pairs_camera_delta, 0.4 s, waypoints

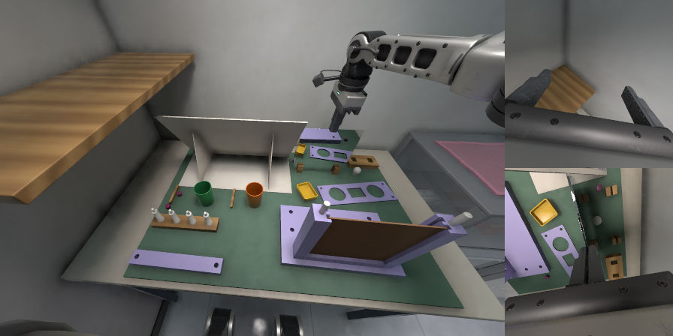R 259 -129 534, 0 69 72, 7 -72 69, 2. L -169 -469 129, -44 -24 86, 87 -36 34, 110. Base. Head 5 46. Camera 510, 0 -69 -72

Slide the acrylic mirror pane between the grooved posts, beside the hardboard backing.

R: position x=+3 y=-29 z=-45 rotation rx=-0.1 ry=+7.4 rz=+7.7 grip=-2 | L: position x=+0 y=+0 z=+0 | base forward=+0 left=+0 turn_left=+0.0
